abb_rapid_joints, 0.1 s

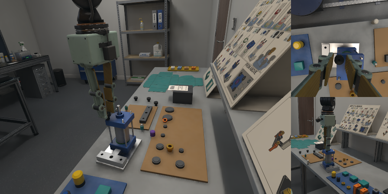R joints -13 24 124 0 32 47, 604 134 987, 0 0 -100, 56 83 0, 31. Torso joints 99. Camera 707 -368 1248, 6 91 -42, 99 -9 -5
MoveAbsJ [-13.0,23.9,124.5,0.4,31.6,46.8], vmax, fine, tool0;
g_MoveTo 30.7;
Set_torso [98.6];

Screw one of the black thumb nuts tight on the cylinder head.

MoveAbsJ [-13.2,23.8,124.7,-0.2,31.1,26.5], vmax, fine, tool0;
